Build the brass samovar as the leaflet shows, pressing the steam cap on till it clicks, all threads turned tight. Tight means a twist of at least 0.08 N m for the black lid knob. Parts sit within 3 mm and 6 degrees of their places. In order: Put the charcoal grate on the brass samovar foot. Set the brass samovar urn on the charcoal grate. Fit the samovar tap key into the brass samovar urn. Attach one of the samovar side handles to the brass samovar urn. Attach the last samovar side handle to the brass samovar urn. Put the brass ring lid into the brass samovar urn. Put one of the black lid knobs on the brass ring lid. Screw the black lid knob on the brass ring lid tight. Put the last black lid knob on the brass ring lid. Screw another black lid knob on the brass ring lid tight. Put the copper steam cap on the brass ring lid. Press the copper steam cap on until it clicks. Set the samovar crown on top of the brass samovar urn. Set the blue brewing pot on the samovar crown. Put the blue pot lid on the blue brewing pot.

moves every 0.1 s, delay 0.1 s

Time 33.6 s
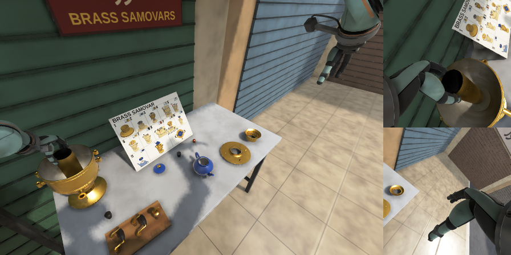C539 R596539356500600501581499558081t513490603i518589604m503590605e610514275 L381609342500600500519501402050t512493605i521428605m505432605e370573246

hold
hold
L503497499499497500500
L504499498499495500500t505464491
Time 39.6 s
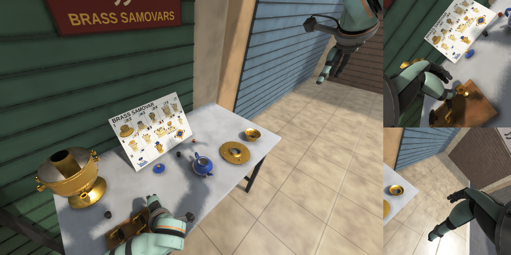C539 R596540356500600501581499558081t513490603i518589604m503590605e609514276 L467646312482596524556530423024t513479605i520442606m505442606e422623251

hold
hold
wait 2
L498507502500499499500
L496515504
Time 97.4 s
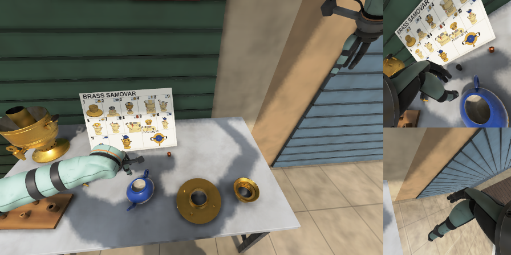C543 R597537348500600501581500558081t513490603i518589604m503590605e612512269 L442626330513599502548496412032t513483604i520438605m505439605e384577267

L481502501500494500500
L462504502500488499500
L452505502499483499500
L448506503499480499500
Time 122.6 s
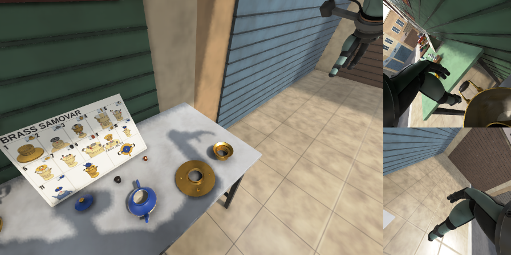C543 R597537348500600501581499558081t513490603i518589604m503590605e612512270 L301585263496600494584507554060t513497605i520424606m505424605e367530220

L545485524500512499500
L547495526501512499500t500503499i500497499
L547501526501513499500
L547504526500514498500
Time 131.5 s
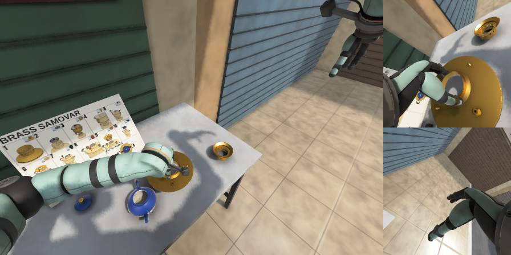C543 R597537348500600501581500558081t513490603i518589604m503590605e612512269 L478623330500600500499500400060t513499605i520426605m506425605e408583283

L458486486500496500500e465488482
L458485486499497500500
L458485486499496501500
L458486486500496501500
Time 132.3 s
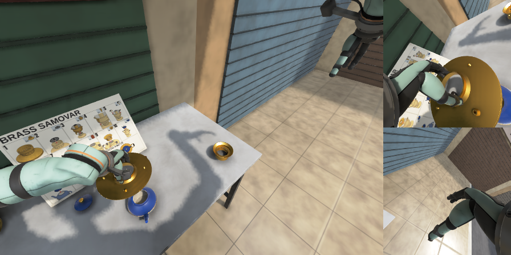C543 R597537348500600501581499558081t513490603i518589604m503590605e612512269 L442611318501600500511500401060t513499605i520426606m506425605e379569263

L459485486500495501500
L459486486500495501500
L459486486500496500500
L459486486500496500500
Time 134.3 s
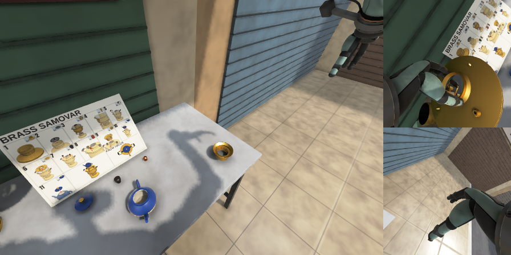C543 R597537349500600501581499558081t513490603i518589604m503590605e612512270 L352584291501600500541500409060t514499605i521427605m505426605e379510205

L460487485499497501500
L460488486500497501500
L460490486500497501500
L460496486500498501500t501464495
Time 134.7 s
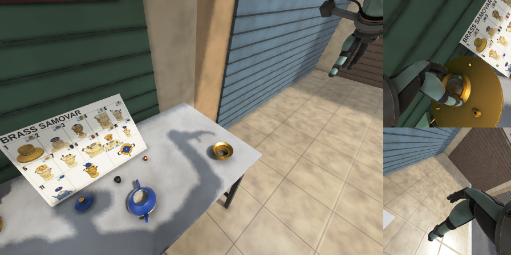C543 R597537349500600501581499558081t513490603i518589604m503590605e612512270 L334580285501600500545500411060t514499605i521427605m505426605e378513202

L462503486500498501500
L473514490500498501500
L486522494500498501500
L495515497
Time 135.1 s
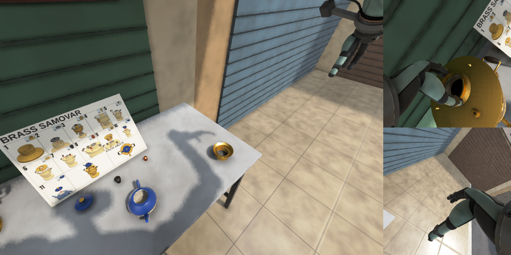C543 R597537349500600501581499558081t513490603i518589604m503590605e612512270 L319584280501600501548500412060t513499605i521426605m505426605e374519204

hold
hold
hold
hold
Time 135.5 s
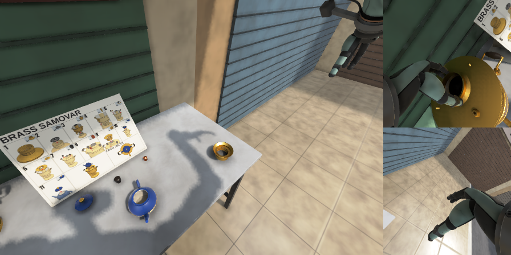C543 R597537349500600501581499558081t513490603i518589604m503590605e612512270 L318587280500600500548500412060t513499605i521426605m505426605e373520205

L501498499
hold
hold
L501497499500500499500
hold
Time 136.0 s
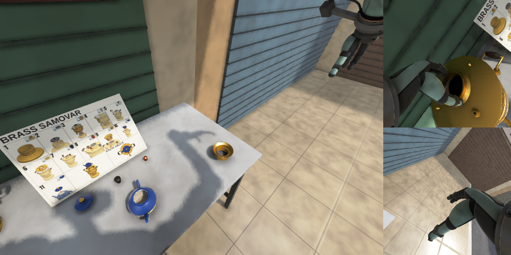C543 R597537349500600501581499558081t513490603i518589604m503590605e612512270 L318587280500600500548500412060t513499605i521426605m505426605e373520206

L502500499500499500500
L503504500500498499500
L503508500501498499500
L502511500
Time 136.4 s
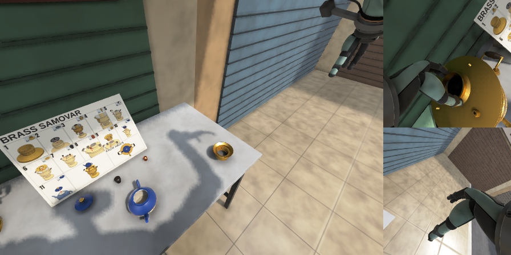C543 R597537349500600501581499558081t513490603i518589604m503590605e612512270 L319588280502600500550499413060t513499605i521426605m505426605e373520206

L501513499
L501513498
L501511499
L501511499i497518499m501517497
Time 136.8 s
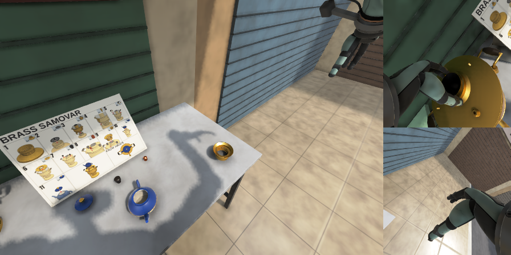C543 R597537349500600501581499558081t513490603i518589604m503590605e612512270 L319595280502600501550500414060t513499605i521426605m505426605e372522207

L501507499
L501501498
hold
hold
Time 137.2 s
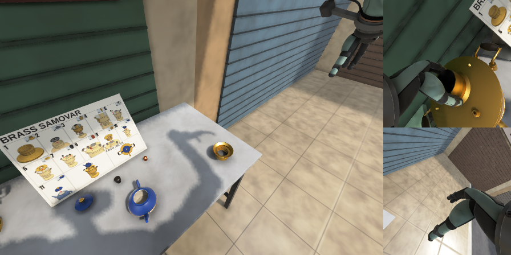C543 R597537349500600501581499558081t513490603i518589604m503590605e612512270 L319599280502600501550500414060t513499605i520426605m506426605e371523208

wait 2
L501499499t500482500i499509500m500509499
Lt499500500i500501500m500501500
Lt500501500i500499500m500499500
Lt500501500i500499500m500499500
Lt500501500i500498500m500498500
Lt500502500i500497500m500498500
Lt500507499i500491500m500490500
Lt500506500m500492500
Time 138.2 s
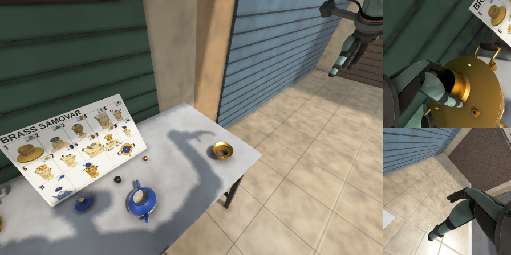C543 R597537349500600501581499558081t513490603i518589604m503590605e612512270 L319599280502600501550500414066t513502605i520423605m505423605e371523209

Lt500503500
hold
hold
hold
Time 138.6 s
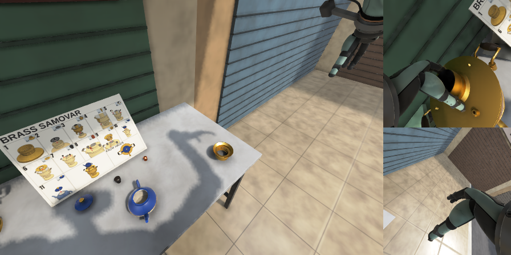C543 R597537349500600501581499558081t513490603i518589604m503590605e612512270 L319599280502600501550500414080t513508604i520414605m505415605e371523209

hold
hold
L502498499
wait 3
L501487499t500494500i500505500m500505500
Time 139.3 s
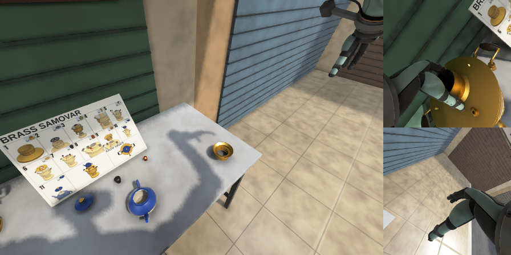C543 R597537349500600501581499558081t513490603i518589604m503590605e612512270 L319599280502600501551500414080t513507604i520414605m505415605e371523209

L502475500t500489500i500511500m500511500
L508469503500500500500t500489500i500511500m500512500
L517470507t500490500i500510500m500512500
L530483513500502500500t500499500i500499500m500501500
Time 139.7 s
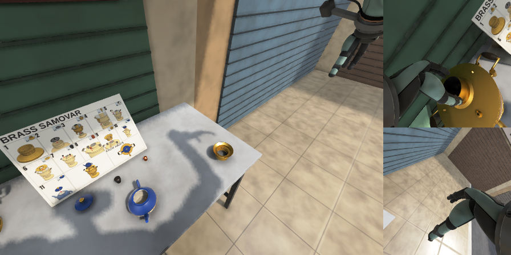C543 R597537349500600501581499558081t513490603i518589604m503590605e612512270 L322589282502600501551500414058t513496605i520426606m505426605e373520206

L541498519500503500500t500490500i500504500m500504500
L546507522500503500500t500498500i500501500
L547510523500503500500t500497500i500503500m500505500
L546512522500503500500t500498500i500504500e497502510
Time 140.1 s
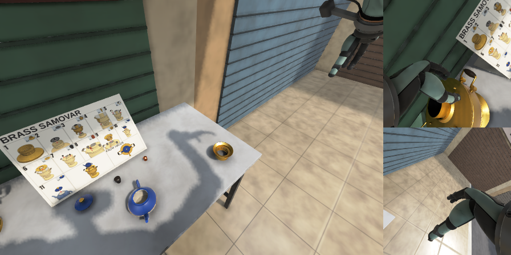C543 R597537349500600501581499558081t513490603i518589604m503590605e612512270 L339589290501600500547500412048t513490605i520429606m505430606e375515207

L545513521500504500500m500502500
L545512521501504499500i500504500
L545512521501503499500t501488498i500505499m500507498
L546513522500503500500t500500499i500501500m500501500
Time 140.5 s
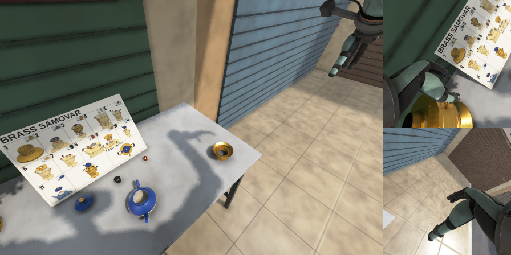C543 R597537349500600501581499558081t513490603i518589604m503590605e612512270 L359595300501600500542500409042t513488605i520433606m505433605e373517211

L545513522500503500500t500502500m500499500
L542512520
L536509517501502500500
L521504509
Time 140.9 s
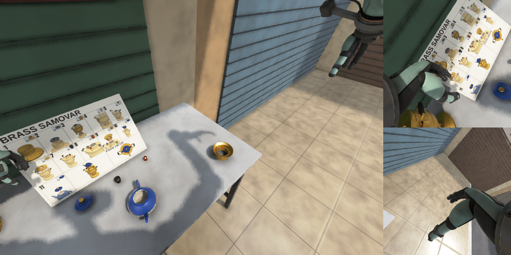C543 R597537349500600501581499558081t513490603i518589604m503590605e612512270 L378601309501600500539500408041t513487604i520434606m505434605e368528220

L507501502
hold
hold
hold
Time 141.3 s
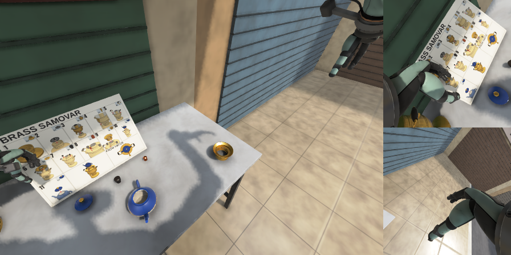C543 R597537348500600501581499558081t513490603i518589604m503590605e612512270 L382602311501600500538500407042t513488605i520434606m505434605e366533223

hold
L500499499
L499499498
hold
hold
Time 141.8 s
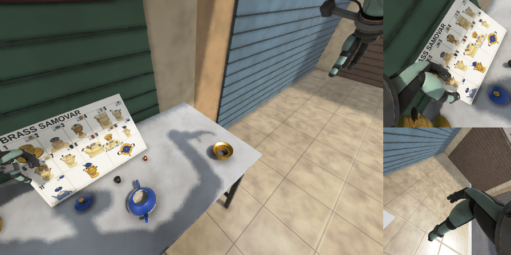C543 R597537348500600501581499558081t513490603i518589604m503590605e612512270 L381602311501600500538500407042t513488605i520434606m505434605e366533223

L501499499
hold
R500495498 L500495499
R500487497e498489499 L500487499e499495499
R501479497501500500500e498480497 L501479498e498491498
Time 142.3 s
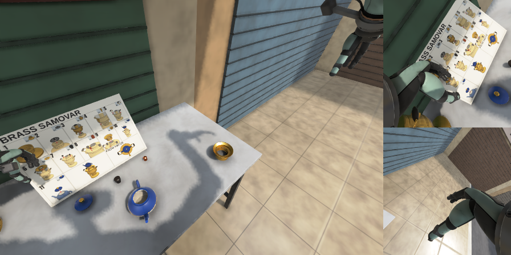C543 R597536348500600500581499558081t513490603i518589604m503590605e612512269 L381602311501600500538500407042t513488605i520434606m505434605e367533223

R501474497e497475497 L500475497e497490497
R500477497e495475499 L500477498e497493499
R500482500e495477500 L500482500e497496500
R500491503499500500500e496484502 L500491501e497501501
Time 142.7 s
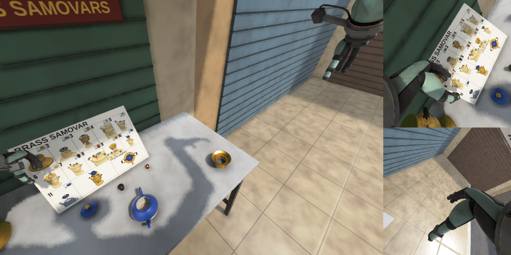C540 R597537354500600502581499558081t513490603i518589604m503590605e610513274 L381603317501600501538500407042t513488605i520434606m505434605e365539227

R500498503 Le498504500
L501500500
hold
L501496499500500500500
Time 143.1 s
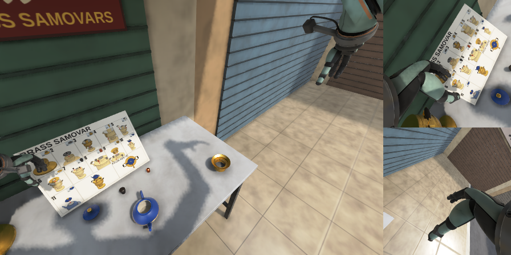C539 R596540356500600500581500558081t513490603i518589604m503590605e609513276 L381606318501600500538500407042t513488605i520434606m505434605e364543228

hold
B498503500
B491512500
B482524500
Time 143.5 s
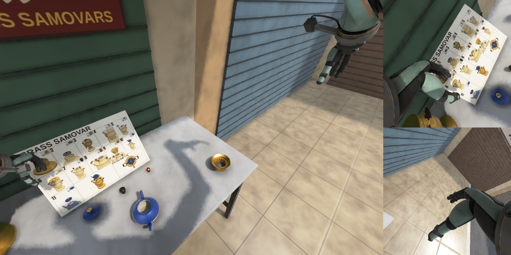C540 R596540356500600500581500558081t513490603i518589604m503590605e609513275 L381605318500600500538500407042t513488605i520434606m505434605e364542228

B478530500
R491492491 B480527501
B488516501
L504499503
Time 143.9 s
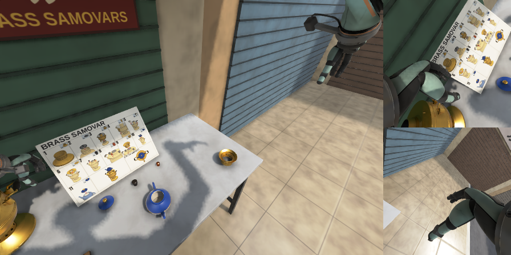C539 R596538356501600501581498558081t513490603i518589604m503590605e612513278 L381605319501600501538500408042t513488605i520434606m505434605e368542231

hold
hold
hold
hold
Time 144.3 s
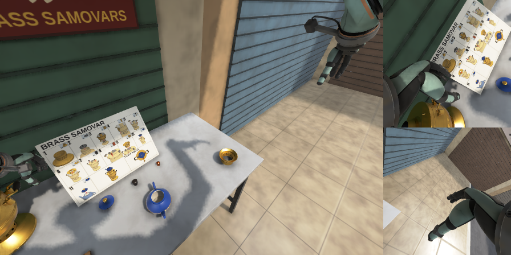C540 R597541356500600500581500558081t513490603i518589604m503590605e607513274 L381605318500600499538499407042t513488605i520434606m505434605e363543227

hold
hold
hold
hold
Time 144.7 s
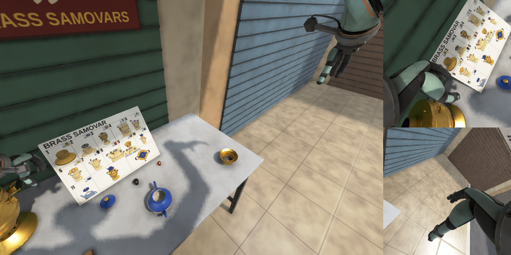C539 R596539356501600501581499558081t513490603i518589604m503590605e610513276 L381605318501600500538500407042t513488605i520434606m505434605e365542229

L505500502
L513507506
L522516512500501500500
L529523517500502500500
